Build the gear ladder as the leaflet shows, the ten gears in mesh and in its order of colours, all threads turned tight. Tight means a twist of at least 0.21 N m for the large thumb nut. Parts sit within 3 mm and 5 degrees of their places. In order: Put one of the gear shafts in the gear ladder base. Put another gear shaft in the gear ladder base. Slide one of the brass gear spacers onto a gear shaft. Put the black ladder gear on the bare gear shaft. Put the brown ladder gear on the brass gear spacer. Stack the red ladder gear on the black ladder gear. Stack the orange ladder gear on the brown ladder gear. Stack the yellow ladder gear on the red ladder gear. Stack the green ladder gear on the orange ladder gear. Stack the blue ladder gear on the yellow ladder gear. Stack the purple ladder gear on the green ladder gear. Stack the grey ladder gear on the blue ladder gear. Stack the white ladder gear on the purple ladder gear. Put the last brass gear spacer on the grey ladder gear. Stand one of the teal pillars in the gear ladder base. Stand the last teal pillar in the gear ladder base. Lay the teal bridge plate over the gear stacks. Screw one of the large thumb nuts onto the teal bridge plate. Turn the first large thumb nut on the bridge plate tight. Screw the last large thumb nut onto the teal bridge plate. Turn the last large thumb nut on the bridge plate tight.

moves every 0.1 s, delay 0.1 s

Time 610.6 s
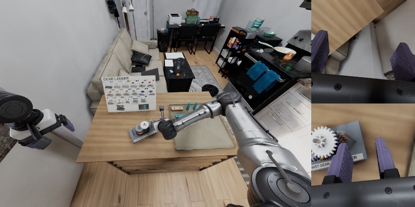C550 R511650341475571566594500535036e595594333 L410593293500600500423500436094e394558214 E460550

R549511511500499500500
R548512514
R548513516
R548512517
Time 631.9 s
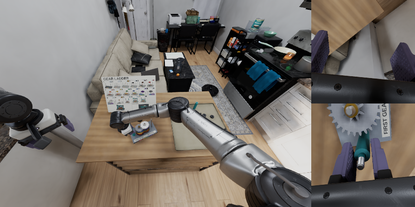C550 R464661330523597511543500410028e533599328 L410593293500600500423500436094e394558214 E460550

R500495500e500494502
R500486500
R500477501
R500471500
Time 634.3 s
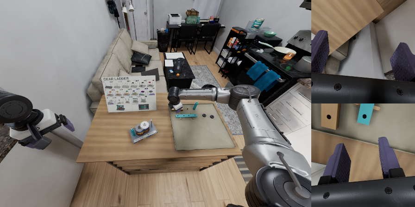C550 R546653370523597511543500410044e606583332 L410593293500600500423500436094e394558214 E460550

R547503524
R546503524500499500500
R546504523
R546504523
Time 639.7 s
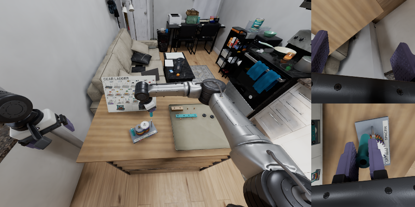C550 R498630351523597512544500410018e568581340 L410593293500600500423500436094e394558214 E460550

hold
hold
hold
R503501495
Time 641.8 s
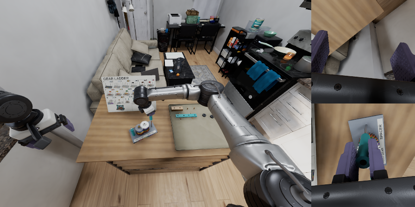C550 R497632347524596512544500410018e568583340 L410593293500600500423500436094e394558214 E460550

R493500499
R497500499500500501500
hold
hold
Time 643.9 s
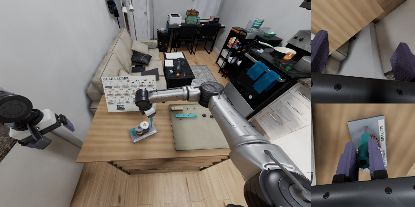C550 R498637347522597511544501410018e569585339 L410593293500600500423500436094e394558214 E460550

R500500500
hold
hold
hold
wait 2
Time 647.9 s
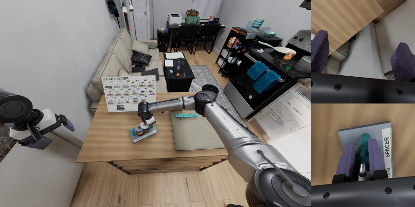C550 R498662347523597511544500410018e567596337 L410593293500600500423500436094e394558214 E460550

hold
hold
hold
hold
R500497500
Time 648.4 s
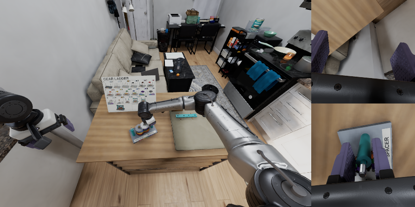C550 R498662347523597511544500410028e567596337 L410593293500600500423500436094e394558214 E460550

R500488500
R500478500
R500472500
R504473502500501500528
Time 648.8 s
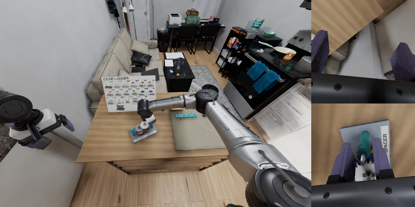C550 R498655347523597511544500410028e568594337 L410593293500600500423500436094e394558214 E460550

R512483505500502500500
R524496509500504500500
R537508513500506499500
R546515516500508499500
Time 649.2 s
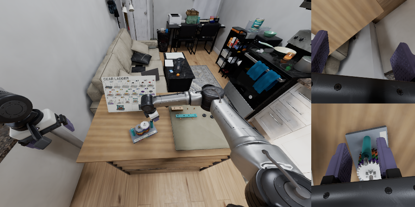C550 R506650349523597510540500408044e574590338 L410593293500600500423500436094e394558214 E460550

R550518518500508500500
R549518518500508500500e539496493
R549518518500508500500e534495493
R548517518500508500500
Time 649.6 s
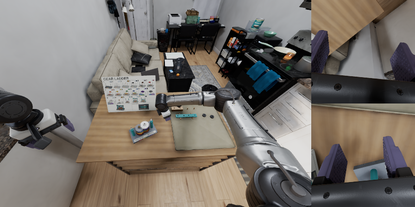C550 R527657357524597507528500404056e590590336 L410593293500600500423500436094e394558214 E460550

R549517518500509500500
R549517517500509500500
R549517518500508500500
R547516518500508500500
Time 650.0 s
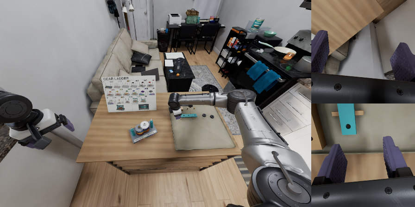C550 R549665365525597504515500401056e604589331 L410593293500600500423500436094e394558214 E460550

R544515516501508500500
R537513513501506500500
R525509509500504500500
R514505506
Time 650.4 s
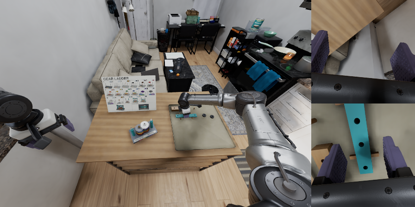C550 R567671371525597501505500400056e612588327 L410593293500600500423500436094e394558214 E460550

R505502503500501499500
hold
hold
hold
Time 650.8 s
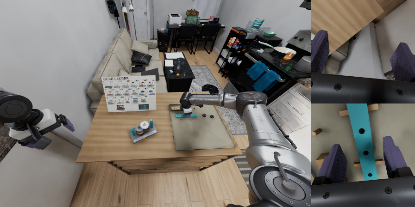C550 R569672372526597501504500400056e613588327 L410593293500600500423500436094e394558214 E460550

R500506500500500500484
R500512500
R500516499
R500516500
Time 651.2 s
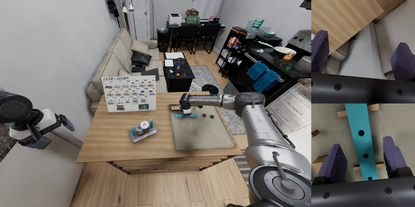C550 R569675372526597501504500400054e612589327 L410593293500600500423500436094e394558214 E460550

R500513500e494504502
R500509500e495502502
R500505500e498500501
hold
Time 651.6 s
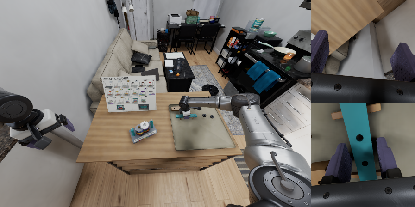C550 R569680372526597501504500400040e610592328 L410593293500600500423500436094e394558214 E460550

hold
R500499500500500500460
hold
hold
hold
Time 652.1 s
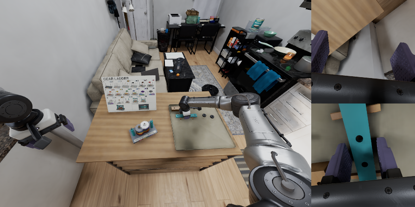C550 R569681372526597501504500400039e610591328 L410593293500600500423500436094e394558214 E460550

hold
hold
R500499500
R500491500
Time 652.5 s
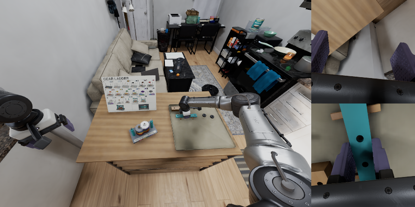C550 R569681372526597501504500400028e610591328 L410593293500600500423500436094e394558214 E460550

R499483500
R495476498500499500500
R489474495500498500500
R478474490500496500500
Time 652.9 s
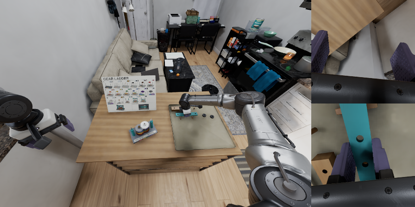C550 R567673371526597501505500400027e612589327 L410593293500600500423500436094e394558214 E460550

R468477485500495500500
R461478482500494500500
R458479480499494500500
R457479480499494500500
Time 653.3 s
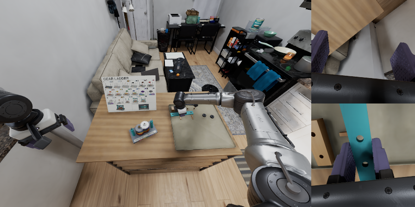C550 R553662364526597504513501401027e610587329 L410593293500600500423500436094e394558214 E460550

R457480479500494500500
R457480479500494500500e475499510
R457480480500494500500e473499510
R457480480500494500500e469499510
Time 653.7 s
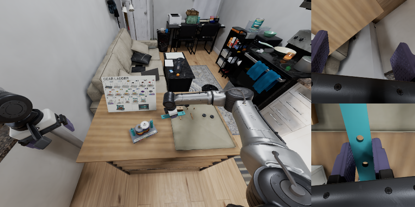C550 R534653356525597506522500402027e600587333 L410593293500600500423500436094e394558214 E460550

R457481479500494500500
R457481479500494500500
R456482479499493500500
R455488479499493500500
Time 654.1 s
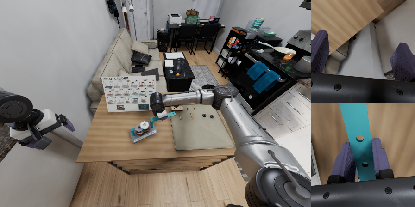C550 R515645347525597508531500405027e586587337 L410593293500600500423500436094e394558214 E460550

R454495479500493500500
R459505480500493500500
R466513483500494501500
R477515489500496501500
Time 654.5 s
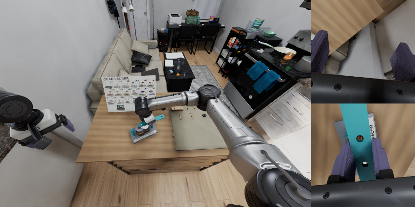C550 R496644338524597511541500409027e568590338 L410593293500600500423500436094e394558214 E460550

R487512494
R495506498500499500500
hold
hold
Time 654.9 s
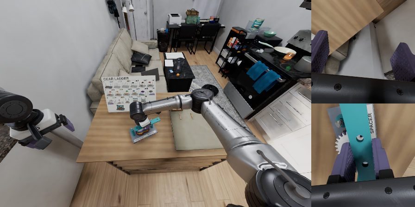C550 R491648335523597511543500410027e561593337 L410593293500600500423500436094e394558214 E460550

hold
hold
R492500502
R484501504e483497499
R477501505
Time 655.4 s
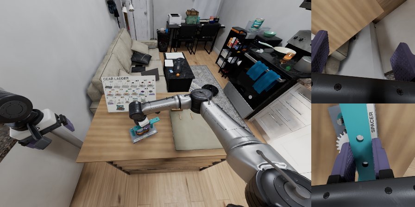C550 R490649336523597511543500410027e560593337 L410593293500600500423500436094e394558214 E460550

R476502506501499499500
R483505504
R493507501
R499507500
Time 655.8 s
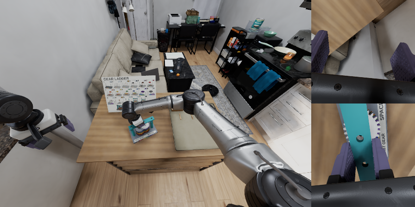C550 R481650338524596512544500410027e551593336 L410593293500600500423500436094e394558214 E460550

R500506500
hold
R500501500
hold
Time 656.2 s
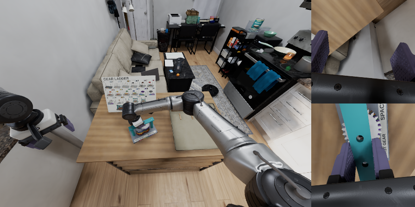C550 R481652338524596512544500410027e550594335 L410593293500600500423500436094e394558214 E460550

hold
R500501500
R500502500
R500503500499501501500
R500504500
R500505501500500500500
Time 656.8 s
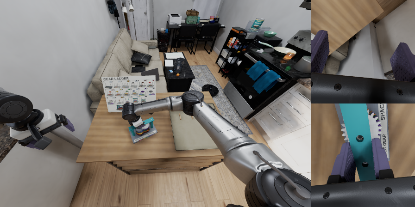C550 R481653338524596511544500410027e550595335 L410593293500600500423500436094e394558214 E460550

R500505500
R500505500
R500506500
R500505500
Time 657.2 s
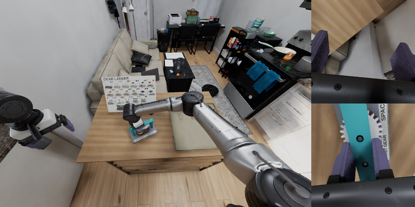C550 R481655338524596511544500410027e550596335 L410593293500600500423500436094e394558214 E460550

hold
hold
R500500500500500500510
hold
hold
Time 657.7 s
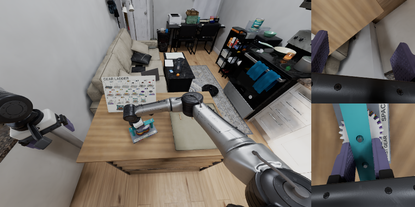C550 R481657338524597511544500410027e550597335 L410593293500600500423500436094e394558214 E460550

hold
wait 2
R500499500
R500492500
R500482500
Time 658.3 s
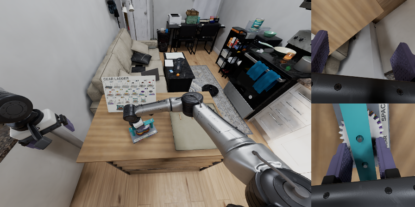C550 R481656338524596511544500410037e550596335 L410593293500600500423500436094e394558214 E460550

R501476500
R503475500500499500515
R514480499499496501500
R529489497499493501500
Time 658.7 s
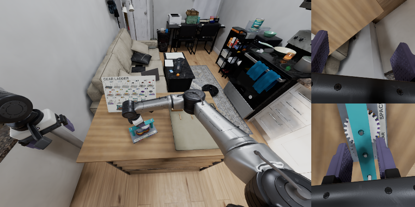C550 R481647338523597512544500410037e552592336 L410593293500600500423500436094e394558214 E460550

R543496496499490502500
R550500496498488502500
R553503500498487502500e557493500
R553506504498487502500e558490497
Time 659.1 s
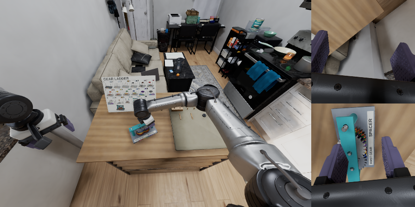C550 R495644337519597513555500416052e570590338 L410593293500600500423500436094e394558214 E460550

R552509508498487502500
R550510511498487502500
R549512515497488502500
R548514518497488502500
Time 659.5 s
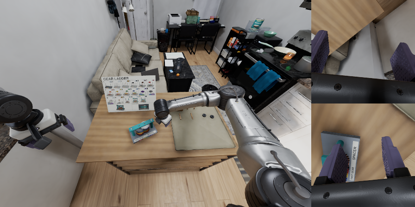C550 R521647339513598514572500430052e595586335 L410593293500600500423500436094e394558214 E460550

R548514519498487501500
R548514519498487501500
R547514519498488502500
R547514519497488502500
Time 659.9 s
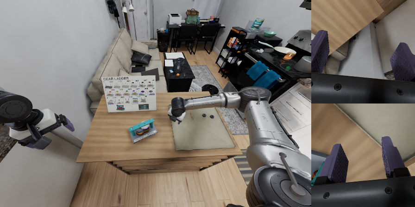C550 R542654347508599512584500446052e614582327 L410593293500600500423500436094e394558214 E460550

R547514519497487501500
R547514519498487501500
R547514519498487501500
R548514519497487501500
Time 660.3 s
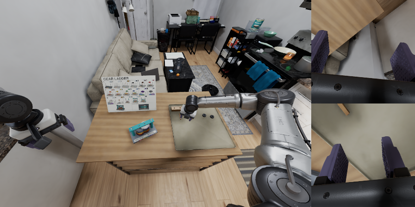C550 R563660355504600509593500462052e627578319 L410593293500600500423500436094e394558214 E460550

R548514519497487500500
R547514519497487500500
R547514519497487501500
R547514518498487501500
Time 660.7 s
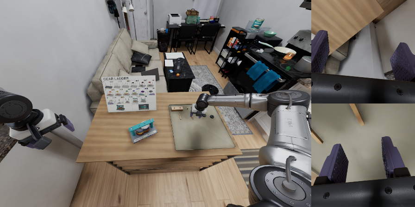C550 R584666364501600504598500481052e633575315 L410593293500600500423500436094e394558214 E460550

R545513518498488500500
R540512516498489499500
R529508512498492500500
R519505507499495500500
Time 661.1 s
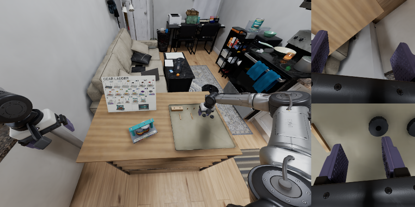C550 R603672371500600501600500499052e633576314 L410593293500600500423500436094e394558214 E460550

R509502503
R502501501
hold
hold
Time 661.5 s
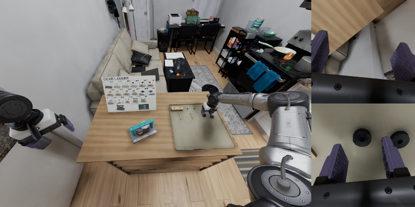C550 R608673373500600500600500503052e633576314 L410593293500600500423500436094e394558214 E460550

R499506500500499500487
R499512500
R499516500
R499516500
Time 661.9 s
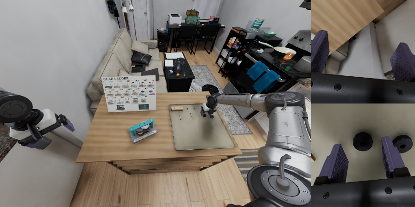C550 R608676373500600500600500504052e632578315 L410593293500600500423500436094e394558214 E460550

R499513501
R500509500e495503504
R500505500e497500502
Re498499502
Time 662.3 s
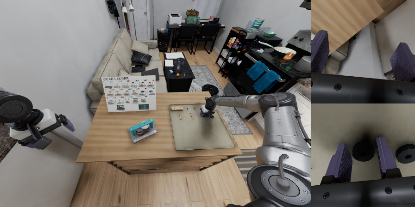C550 R608682373500600500600500504039e630581317 L410593293500600500423500436094e394558214 E460550

hold
R500499500500500500461
hold
hold
hold
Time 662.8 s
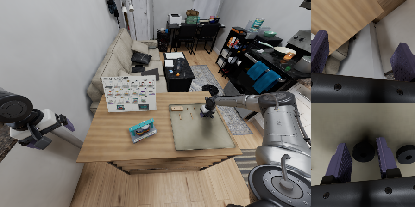C550 R608682373500600500600500504039e629580317 L410593293500600500423500436094e394558214 E460550

hold
hold
R500499500
R499491500
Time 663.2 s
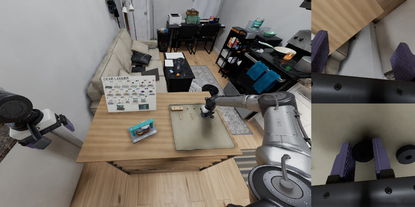C550 R608682373500600500600500504029e629580317 L410593293500600500423500436094e394558214 E460550

R497480499500499500500
R489470497500496500500
R478464493500492500500
R465468489500489500500
